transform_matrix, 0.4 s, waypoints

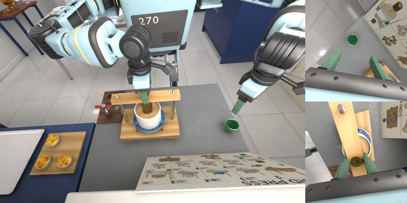R 484 -94 955, 0 0 -100, 100 -4 0, 38. L 549 249 932, 0 0 -100, 53 -85 0, 78. Base. Camera 829 -61 1340, -63 -2 -77, 7 99 -8
right matrix: 0.039 0.999 0.002 0.484 0.999 -0.039 0.000 -0.094 0.001 0.002 -1.000 0.955; gripper: 0.038
left matrix: 0.850 0.527 -0.002 0.549 0.527 -0.850 -0.004 0.249 -0.004 0.002 -1.000 0.932; gripper: 0.078
base: 0.000 0.000 0.000

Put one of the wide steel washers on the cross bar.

right matrix: 0.039 0.999 0.002 0.484 0.999 -0.039 0.000 -0.094 0.000 0.002 -1.000 0.953; gripper: 0.053
